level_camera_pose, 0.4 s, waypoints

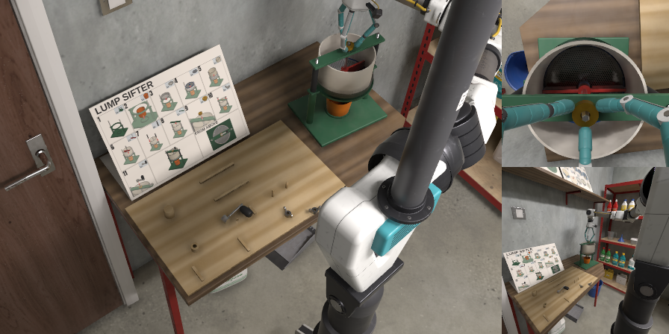R 283 1250 1341, -2 100 0, -100 -2 1, 28, tips 0 -21 199, 18 10 200, -18 10 200. Base. Camera 1543, 0 81 59, 100 0 0
R571812585498600500400498501028t500500500i500500500m500500500 B500500500

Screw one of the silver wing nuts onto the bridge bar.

R567803572496599513400497492041t500493500i506503500m494503500
